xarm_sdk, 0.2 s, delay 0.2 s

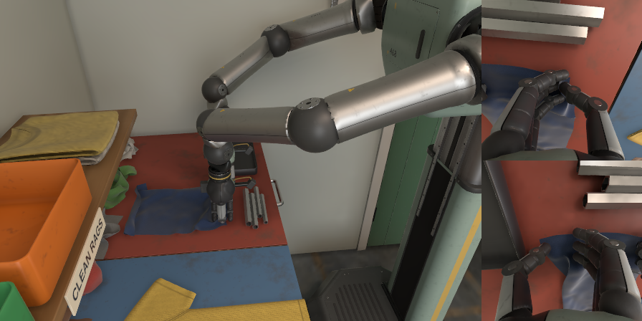R 577 -139 821, -1 8 -100, -5 100 8, 35, tips 0 -27 145, 23 26 146, 0 26 147, -23 26 147. L 589 25 819, 1 -2 -100, 3 100 -2, 0, tips 0 5 143, 23 1 143, 0 -12 147, -23 0 143. Base. Camera 577 799 1511, -5 -84 -54, -100 8 -3
right.set_servo_cartesian([576.9, -138.9, 820.7, 175.2, -0.1, -177.0])
right.set_gripper_position(238)
right.move_thumb(0.0, -27.1, 144.9)
right.move_index(23.0, 25.9, 146.4)
right.move_middle(0.0, 25.9, 146.5)
right.move_ring(-23.0, 25.7, 146.8)
left.set_servo_cartesian([588.6, 24.9, 818.7, -178.7, 0.6, 178.3])
left.set_gripper_position(0)
left.move_thumb(0.0, 4.8, 142.7)
left.move_index(23.0, 1.4, 143.0)
left.move_middle(0.0, -11.6, 147.0)
left.move_ring(-23.0, -0.4, 143.3)
base.move(0.0, 0.0, 0.0)

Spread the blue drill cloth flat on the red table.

right.set_servo_cartesian([577.2, -139.0, 818.7, 175.2, -0.1, -177.0])
right.set_gripper_position(244)
right.move_thumb(0.0, -27.7, 144.8)
right.move_index(23.0, 26.4, 146.3)
right.move_middle(0.0, 26.3, 146.4)
right.move_ring(-23.0, 26.2, 146.8)
left.set_servo_cartesian([588.1, 23.1, 819.6, -178.7, 0.6, 178.3])
left.move_thumb(0.0, -6.1, 136.8)
left.move_index(23.0, 1.5, 143.0)
left.move_middle(0.0, 0.7, 142.7)
left.move_ring(-23.0, -0.1, 142.7)
